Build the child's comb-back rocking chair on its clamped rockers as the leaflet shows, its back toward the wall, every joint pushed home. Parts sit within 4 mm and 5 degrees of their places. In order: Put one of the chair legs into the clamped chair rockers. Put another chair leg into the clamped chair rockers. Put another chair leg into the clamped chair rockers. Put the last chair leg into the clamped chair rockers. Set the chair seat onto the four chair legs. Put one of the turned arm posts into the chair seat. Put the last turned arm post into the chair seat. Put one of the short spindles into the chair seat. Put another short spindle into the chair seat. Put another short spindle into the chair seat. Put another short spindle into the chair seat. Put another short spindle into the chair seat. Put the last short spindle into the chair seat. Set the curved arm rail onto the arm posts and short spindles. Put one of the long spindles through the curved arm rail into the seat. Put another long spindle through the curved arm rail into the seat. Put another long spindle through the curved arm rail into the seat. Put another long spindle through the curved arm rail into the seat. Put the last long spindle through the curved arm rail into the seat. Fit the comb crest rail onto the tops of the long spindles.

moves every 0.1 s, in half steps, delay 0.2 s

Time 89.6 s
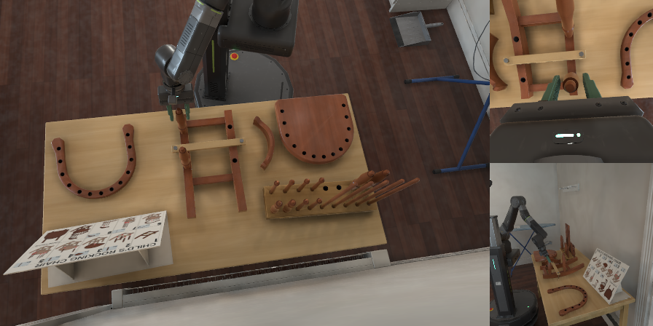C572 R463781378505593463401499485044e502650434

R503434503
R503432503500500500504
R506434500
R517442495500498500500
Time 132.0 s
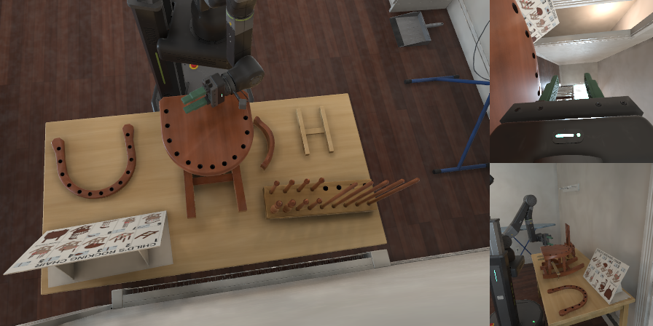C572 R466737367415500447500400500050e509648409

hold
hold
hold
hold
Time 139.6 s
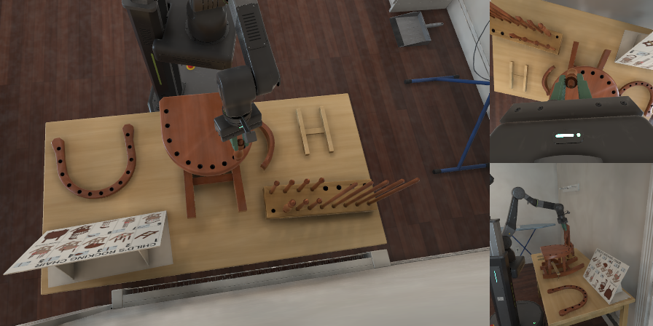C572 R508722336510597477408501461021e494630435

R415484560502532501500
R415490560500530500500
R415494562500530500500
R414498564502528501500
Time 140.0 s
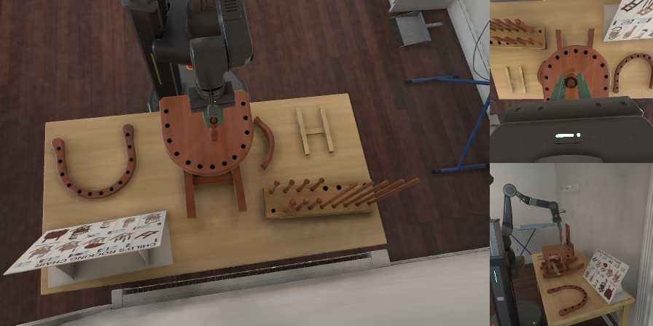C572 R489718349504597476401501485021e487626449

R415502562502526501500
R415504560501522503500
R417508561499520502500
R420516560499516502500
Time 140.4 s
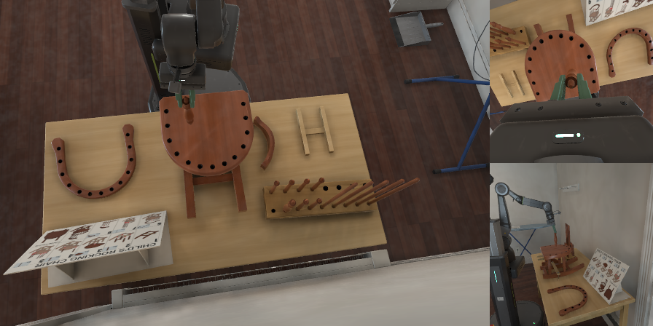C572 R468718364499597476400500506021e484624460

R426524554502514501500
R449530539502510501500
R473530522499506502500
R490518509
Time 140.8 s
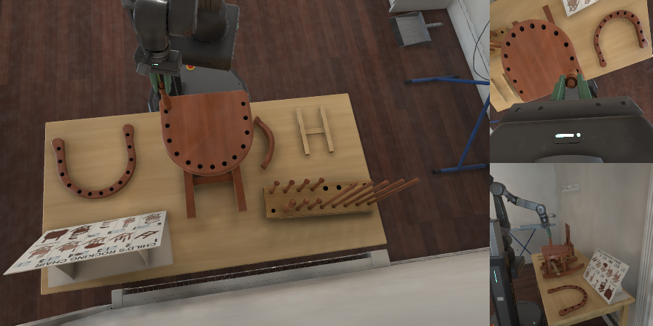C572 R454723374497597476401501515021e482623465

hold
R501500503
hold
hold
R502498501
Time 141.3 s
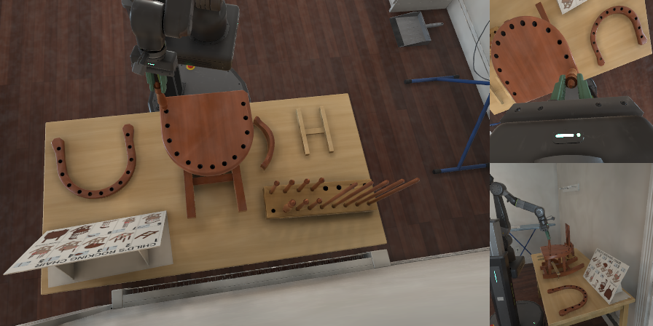C572 R453726375496597476401500516021e482623465

R504498500
hold
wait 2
R503508503
R503516503498500499500
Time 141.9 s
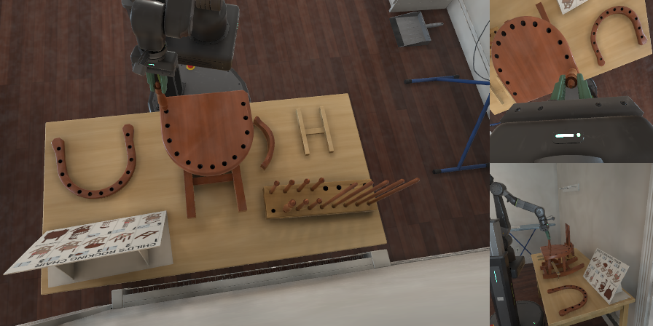C572 R453726374496597476401500516021e482623465

R501518503
R501518503
R501522503
R501522503
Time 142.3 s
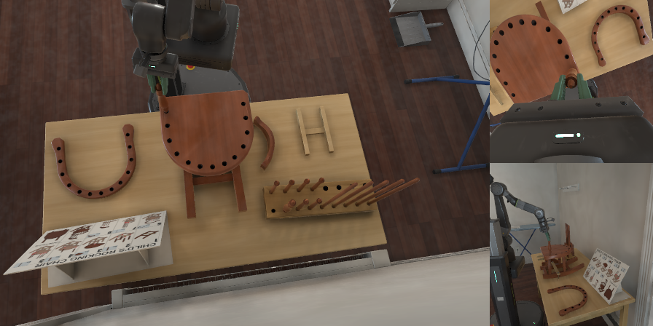C572 R453731375496597475401500516021e482623463

R502518501
R503516503
hold
R501504503
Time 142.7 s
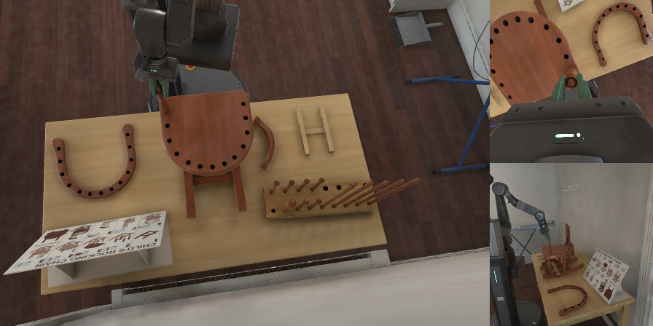C572 R453734375496597475401500516021e481624460

R502504501501500498500
hold
hold
R501504503500500500513
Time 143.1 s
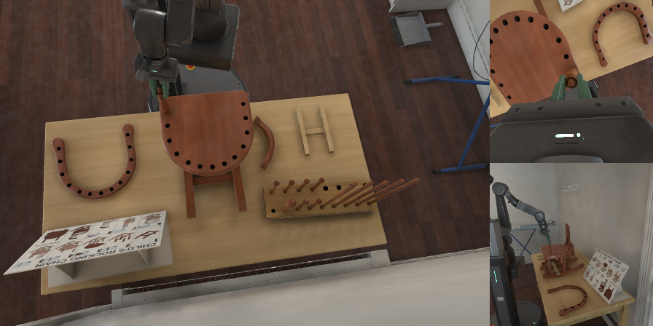C572 R453734375497597475401501516021e481624460

hold
hold
hold
hold
hold
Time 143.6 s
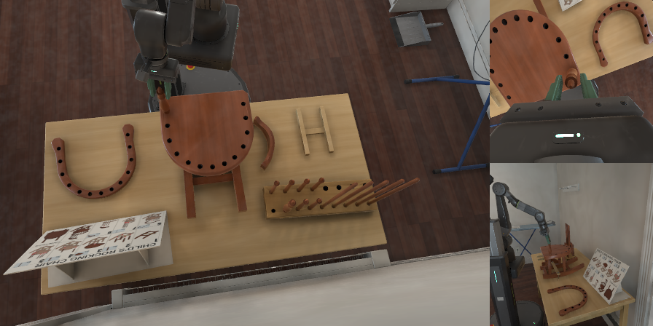C572 R453735375497597475401501516034e481624460

hold
R502474501
R502448501500500500504
R503436503
R506436500
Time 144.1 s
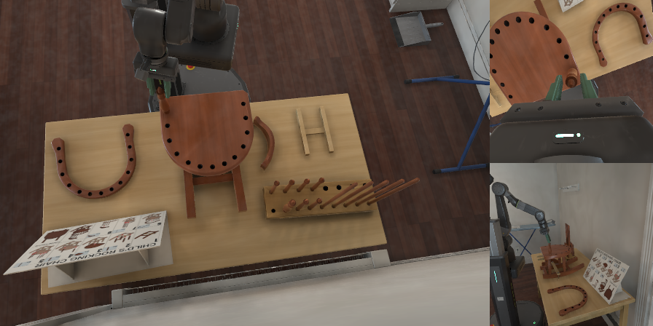C572 R453728375497597475401501516034e482623463

R519450490
R534470478500498500500
R558492464498496499500
R578510450498494499500
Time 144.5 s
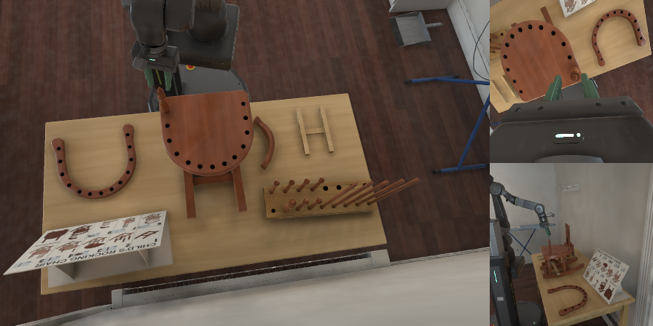C572 R457719372497597475401501516038e483623467

R587524445498492499500
R587530445498492499500
R586534447496492500500
R586538447496490500500
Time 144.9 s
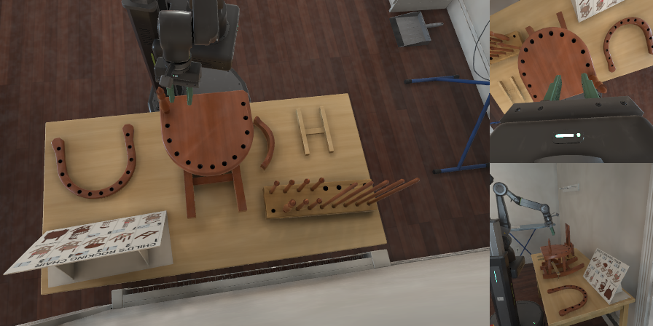C572 R475723360498597474401501511038e485624457

R586540447496486499500
R584540446496486499500
R584540446494486498500
R586538447494484498500
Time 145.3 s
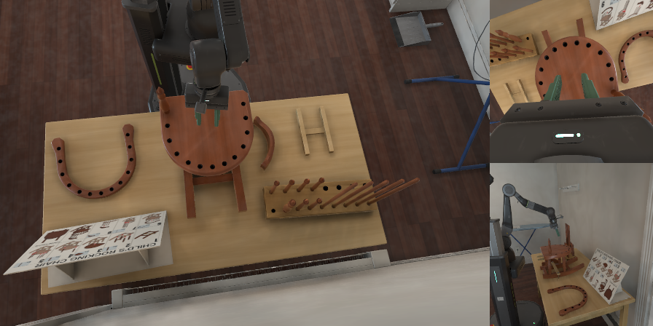C572 R496733346501596472400501500038e490627443

R584538446494482498500
R584540448494482500500
R584540448494484500500
R584540446496484499500
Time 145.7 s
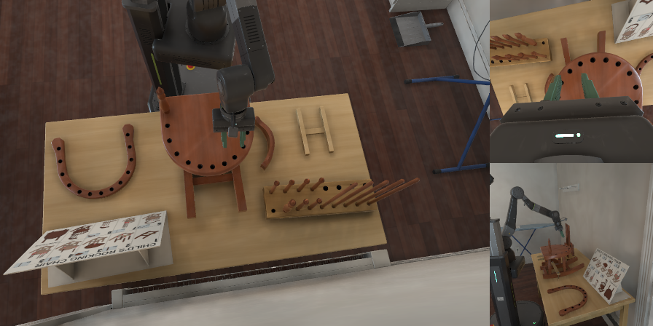C572 R515742334505595468401501487038e499633430

R584540446496484499500
R582540447496484499500
R582540447494486498500
R582540447494488498500
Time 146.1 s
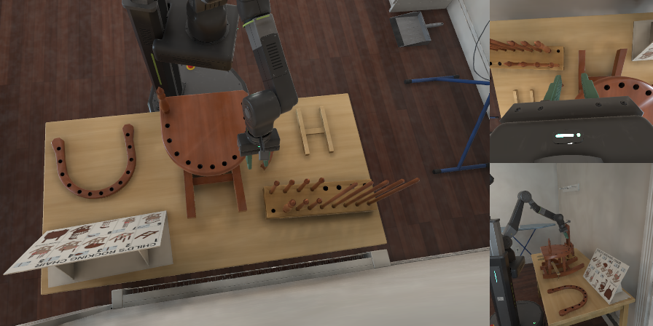C572 R531750323508594467403501477038e509642417

R581544449496490499500
R578548450498490499500
R575554453498492499500
R567558459496494499500
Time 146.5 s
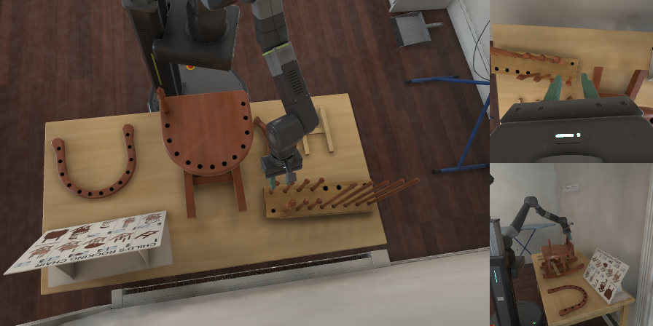C572 R549760311512593466405500469038e520655405

R545554472496496499500
R523542485498496499500
R508522495
hold
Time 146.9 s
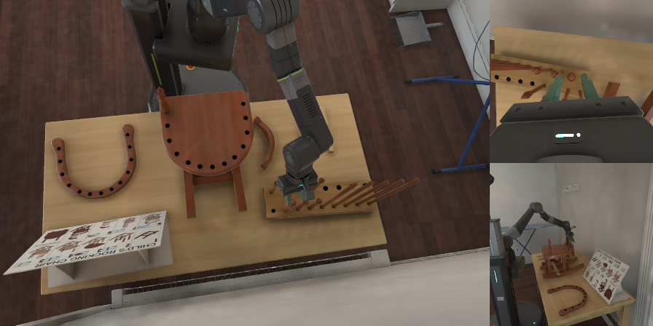C572 R560773304513593465406500465038e528667398

hold
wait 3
R497498503
R495496502
R497496503
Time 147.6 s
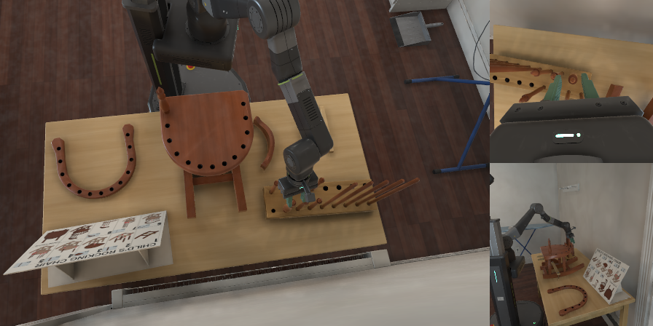C572 R560773304513593465406500465038e528667398

hold
hold
hold
R497518501
R497538503
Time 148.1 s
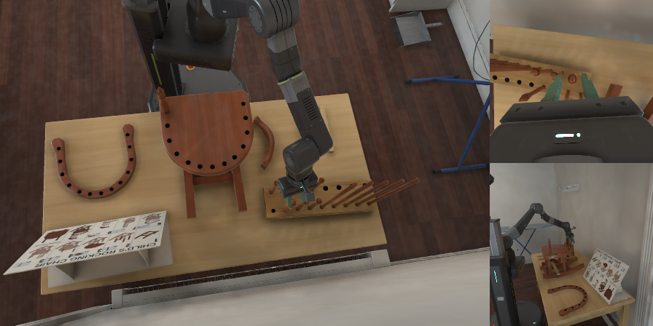C572 R560773304513593465406500465038e528667398

R497546501
R499540502
R499534502
R499524504
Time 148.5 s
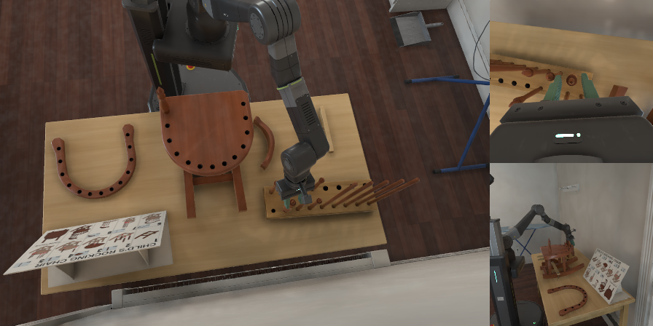C572 R560783304513593465406500465038e529672395

R497512503
hold
hold
R499496502500500500462
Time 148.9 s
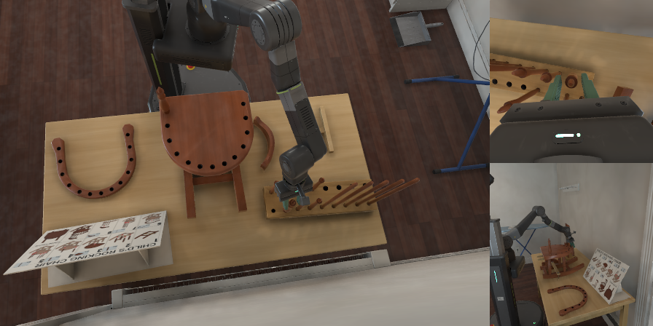C572 R560786304513593465406500465038e530674394

hold
R499498502
hold
hold
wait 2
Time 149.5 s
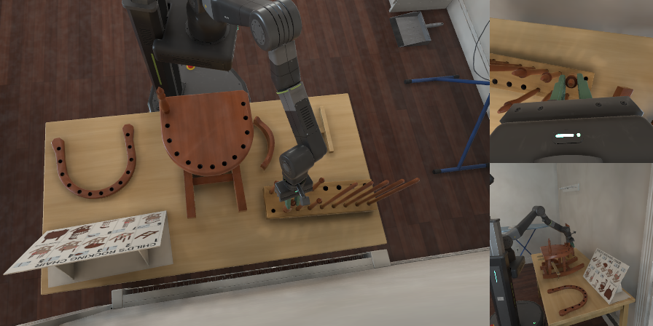C572 R560786304513593465406500465021e530674394

hold
R499476502
R499452502
R499434504
R496426505
R495412509
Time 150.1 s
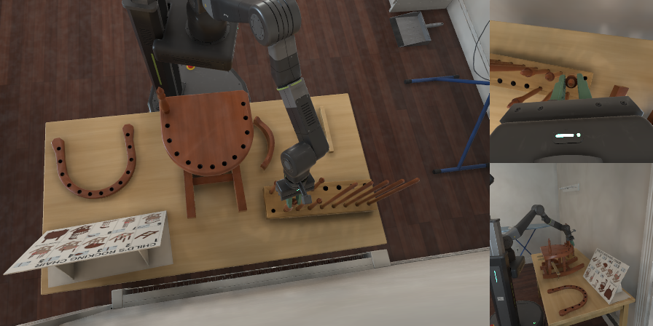C572 R560775304513593465406500465021e528669396

R493400514
R490398526
R484404537
R479412550
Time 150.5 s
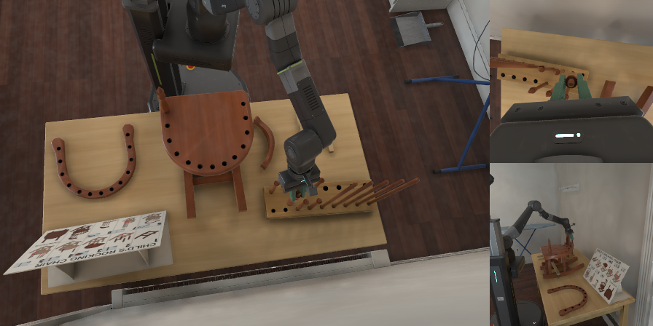C572 R558754308513593465406500465021e524657405

R474422563
R468434573
R463446580
R459454585
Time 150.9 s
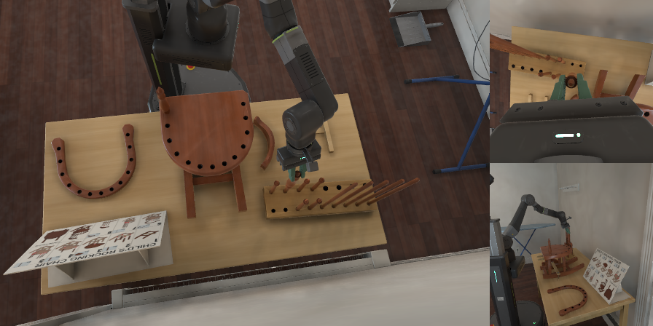C572 R553740320513593465406500465021e516643419

R457458586
R454462588
R452466587
R451468586
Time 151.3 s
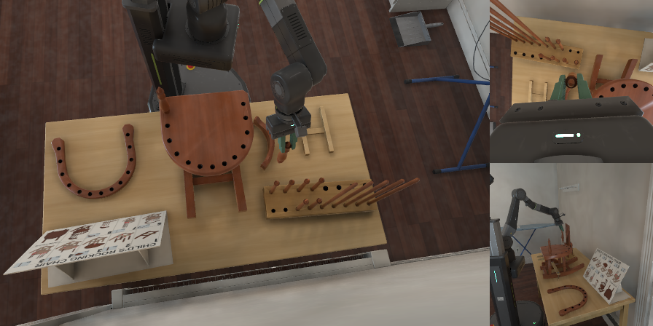C572 R544731339514593465406500465021e507632436

R451470586
R448472587
R446474587
R446478587
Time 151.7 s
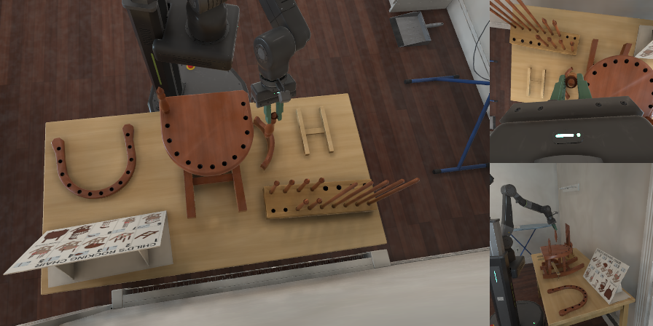C572 R533724358513593465406500465021e495625454

R447484585
R448496581
R456508571
R471520549
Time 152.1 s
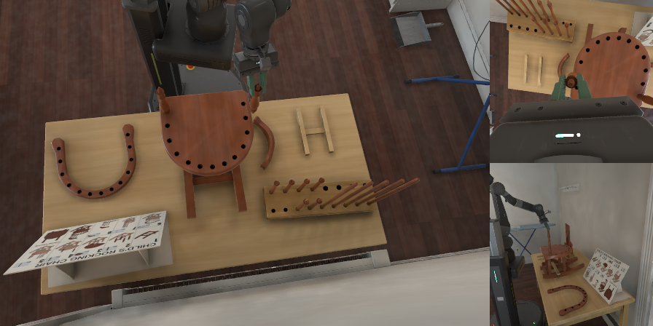C572 R521721377514593465406500465021e483623473

R485526524
R495518509
hold
hold
